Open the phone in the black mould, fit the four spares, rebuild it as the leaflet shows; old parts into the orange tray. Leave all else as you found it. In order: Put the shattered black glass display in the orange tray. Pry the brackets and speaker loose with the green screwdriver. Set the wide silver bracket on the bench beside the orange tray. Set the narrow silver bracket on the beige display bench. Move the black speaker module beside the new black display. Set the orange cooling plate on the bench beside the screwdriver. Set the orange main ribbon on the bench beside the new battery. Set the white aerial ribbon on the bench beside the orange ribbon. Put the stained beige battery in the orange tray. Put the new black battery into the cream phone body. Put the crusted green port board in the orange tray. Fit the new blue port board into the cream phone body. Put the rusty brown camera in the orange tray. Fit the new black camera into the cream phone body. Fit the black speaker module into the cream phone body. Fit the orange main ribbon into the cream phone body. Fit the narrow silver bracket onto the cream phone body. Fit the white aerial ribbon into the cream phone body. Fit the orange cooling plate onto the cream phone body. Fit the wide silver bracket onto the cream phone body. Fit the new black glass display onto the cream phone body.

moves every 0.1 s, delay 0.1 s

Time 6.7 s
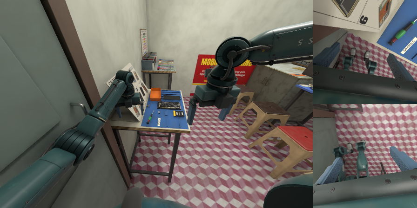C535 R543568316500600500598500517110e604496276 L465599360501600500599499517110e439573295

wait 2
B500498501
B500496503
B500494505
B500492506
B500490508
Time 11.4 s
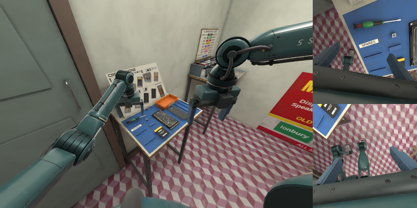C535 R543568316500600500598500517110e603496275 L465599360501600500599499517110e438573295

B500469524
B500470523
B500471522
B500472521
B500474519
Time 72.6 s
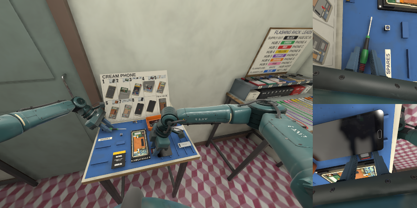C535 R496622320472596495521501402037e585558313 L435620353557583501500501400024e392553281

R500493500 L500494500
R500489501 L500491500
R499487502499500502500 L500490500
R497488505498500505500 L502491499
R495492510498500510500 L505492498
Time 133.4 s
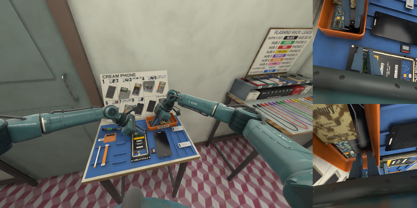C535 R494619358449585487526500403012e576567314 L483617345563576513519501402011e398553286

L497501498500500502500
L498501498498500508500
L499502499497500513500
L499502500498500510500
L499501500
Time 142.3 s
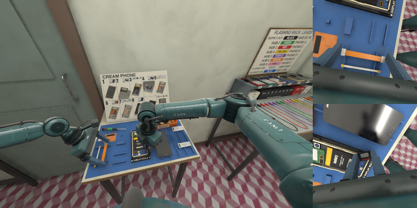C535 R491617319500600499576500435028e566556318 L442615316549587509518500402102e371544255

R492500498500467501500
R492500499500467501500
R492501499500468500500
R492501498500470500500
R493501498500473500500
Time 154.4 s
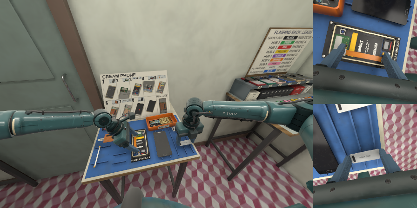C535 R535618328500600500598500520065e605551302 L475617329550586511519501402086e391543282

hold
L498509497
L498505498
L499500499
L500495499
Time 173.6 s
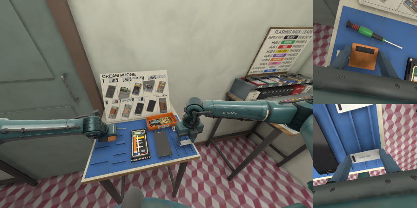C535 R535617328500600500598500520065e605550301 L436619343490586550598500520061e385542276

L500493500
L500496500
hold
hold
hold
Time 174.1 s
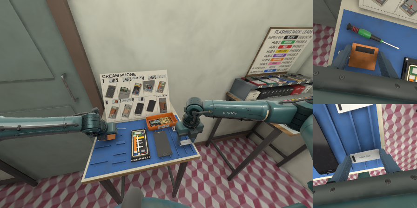C535 R535617328500600500598500520065e605550301 L436616343490586550598500520061e385540275

L502495499500502500500
L506490498500506500500
L515490496500515500500e497491496
L523493494500523500500e497491496
L528495493499529500500e498492497
L532496491499533500500e500493499
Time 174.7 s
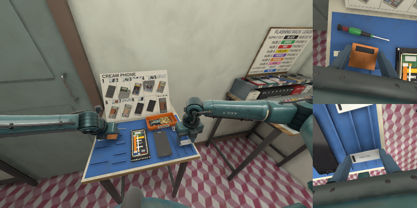C535 R535617328500600500598500520065e605550301 L442612341500586551600500499061e384537274

L534497491500534500500e503494502
L534498491500534499500e503494503
L533500491500534500500e507495507
L532500491500533500500
L533502490500534500500
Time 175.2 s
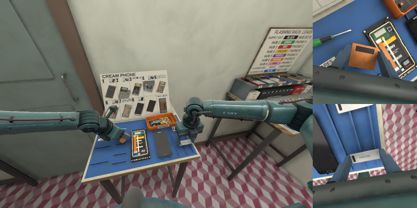C535 R535617328500600500598500520065e605550301 L460611336530586541580500440061e386534275

L533503491500534500500
L531504491500532500500
L527504492500528500500
L521504493500522500500
L515503495500516500500
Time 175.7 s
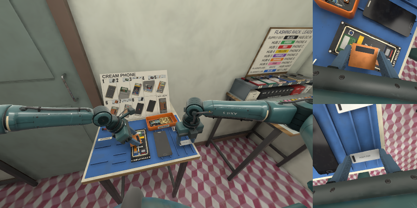C535 R535617328500600500598500520065e605550301 L477613331548586517533500406061e393539282

L507501497500508500500
L502500499
hold
hold
L499504501
L499507501501500501500
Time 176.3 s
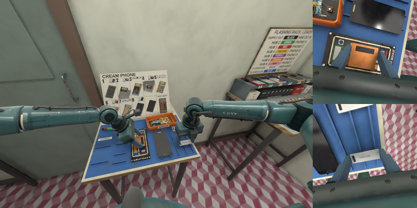C535 R535617328500600500598500520065e605550301 L481614330550586510519500402061e395542284

L500506501
L500503501e503497502
L499503500
L500502500
L500502500
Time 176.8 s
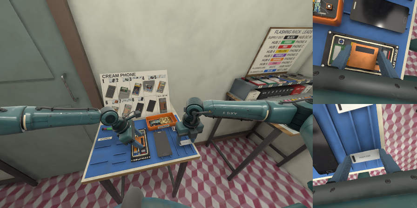C535 R535617328500600500598500520065e605550301 L481616330549587510519501402061e396542285

hold
hold
L500500500500500500506
hold
hold
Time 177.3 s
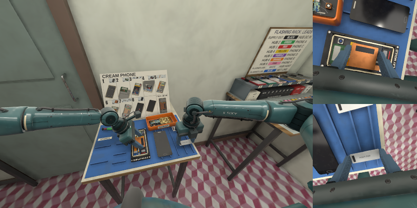C535 R535617328500600500598500520065e605550301 L481616330549587510519501402065e396542285

hold
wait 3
L500498500
L500497500
L500496500
L500496500
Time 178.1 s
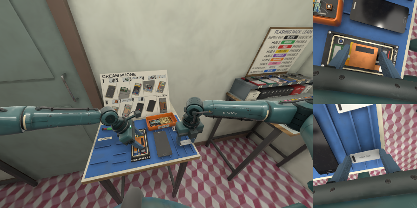C535 R535617328500600500598500520065e605550301 L481616330549587510519501402067e396542285

L500497500
hold
hold
L500500500500500500468
hold
hold
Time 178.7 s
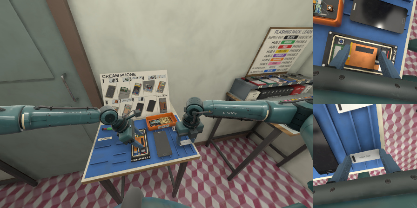C535 R535617328500600500598500520065e605550301 L481615330549587510519501402061e396541285

hold
hold
hold
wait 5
L500502500
L501505500
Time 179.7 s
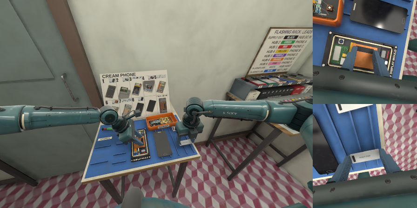C535 R535617328500600500598500520065e605550301 L481615330549587510519501402035e396541285

L500507499
L499508499
L498509498
L498512497499500501500
L497514497
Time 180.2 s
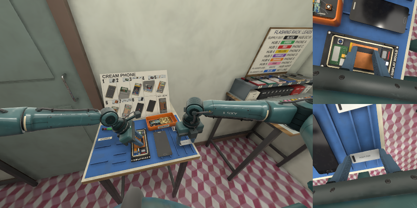C535 R535617328500600500598500520065e605550302 L481616330550586511519502402035e395542285

L496517496
L496518496
L496519496
hold
L496517496
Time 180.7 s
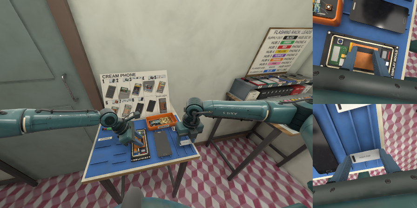C535 R535617328500600500598500520065e604550302 L481617330551585511519502402035e395543285

L497512497
L498506499
L499500500
L500495500
L500494501
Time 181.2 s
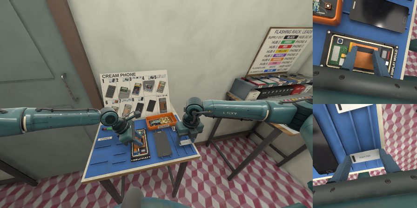C535 R535617328500600500598500520065e605550301 L481616330549587510519501402035e395543285

hold
hold
hold
R493498499 L495497498500500500540
R485496497 L489493495500500500540e490493492
R475494495 L480490492500500500540e485491487
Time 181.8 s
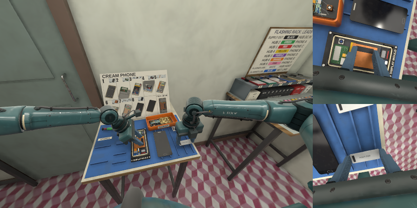C535 R534617328500600500598500520065e604550302 L480614330549587510519501402038e395542284

R466495493 L473490490500500500533e479493481
R459496492 L467488487e473497474
R454496491 L463486485e472495469
R453498490 L461486485e473496467
R453500490 L462487485e475499466
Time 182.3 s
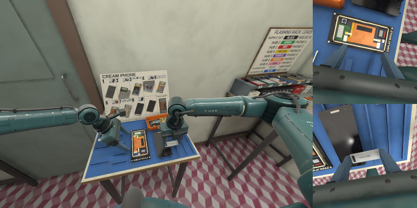C535 R515614324500600500598500520065e589550312 L465608324548587511519501402080e383538272

R453501491 L465488486e480499469
R454504491 L470490488e484499472
R457505492 L477492491e490499480
R462505492 L484494493
R471504494 L492497497
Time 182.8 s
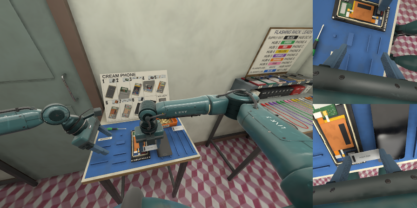C535 R490615319500600499598500520065e565552319 L447602317548587510519501402080e372537256

R480503496501500500500
R490502498 L500500500
hold
R500500500 L500500500
hold
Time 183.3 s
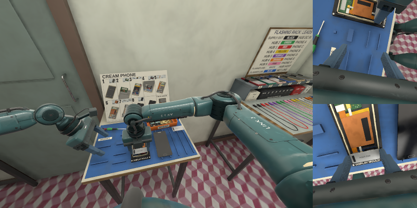C535 R480617317500600500598500520065e555554320 L445601316548587510519501402080e371538254

hold
R500503500
R500505500
R500506500
R500505500
hold
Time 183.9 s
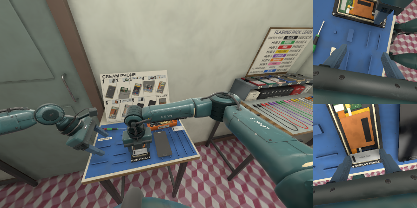C535 R480619317500600500598500520065e555555319 L445601316548587510519501402080e371538254

hold
hold
R500500501500500501507
hold
hold
hold
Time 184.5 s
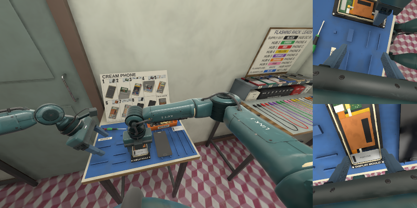C535 R480619317499600500598501520072e555555319 L445601316548587510519501402080e371538254

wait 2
R500500499
R500498499
R500496500
R500495501
R500497500
R500498500
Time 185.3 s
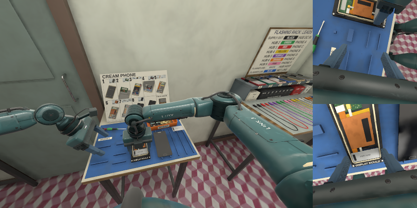C535 R480618317499600500598501520072e555554319 L445601316548587510519501402080e371538254

hold
R500500500
hold
R500500500500500499463
R500500500
hold
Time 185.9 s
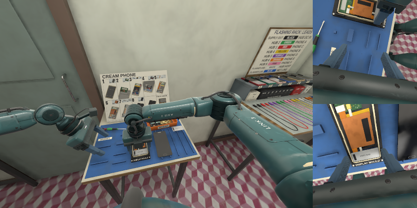C535 R480617317500600500598500520072e555554319 L445601316548587510519501402080e371538254

hold
hold
hold
hold
hold
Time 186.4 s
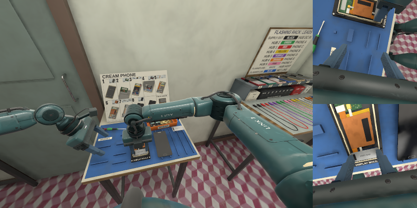C535 R480617317500600500598500520046e555554320 L445601316548587510519501402080e371538254

hold
hold
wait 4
R500502500
R501504499
R501506499
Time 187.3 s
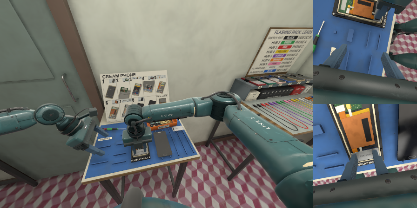C535 R480618317500600500598500520035e555554320 L445601316548587510519501402080e371538254

R501507499
R501507499
R502509499499500499500
R503512499
R503514499
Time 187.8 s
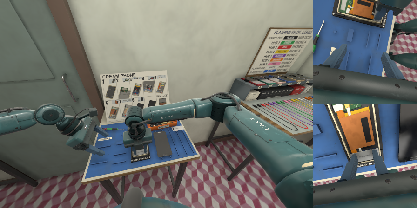C535 R481619317500600500598500520035e555555320 L445601316548587510519501402080e371538254

R504517499
R504519499
R504519499499500499500
R504518499
R503514499
R502509499
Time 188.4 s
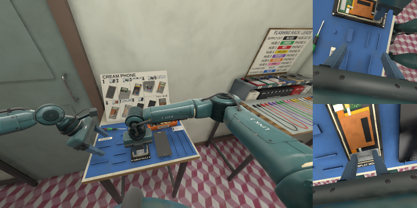C535 R480620318499600501598500520035e555555320 L445602316548587510519501402080e371538255

R501503499
R500497500
R500495500
R500495500
hold
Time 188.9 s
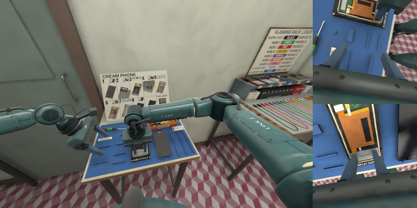C535 R481618317500600500598500520035e555554319 L445601316548587510519501402080e371538254

hold
hold
R505498504500500500537
R511496508
R519495514
R526496520
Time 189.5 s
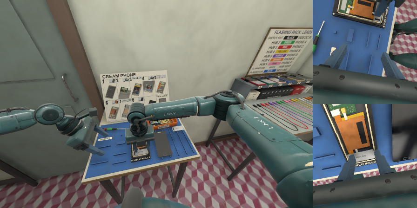C535 R484617319500600500598500520049e557554319 L445601316548587510519501402080e371538254

R531496524
R535496526
R537497528
R537498528
R537500528
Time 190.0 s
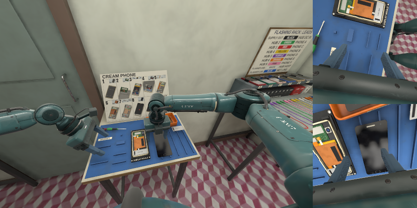C535 R502615333500600500598500520072e573551317 L445601316548587510519501402080e371538254

R537501527
R537503527
R536504527
R533504525
R529504521
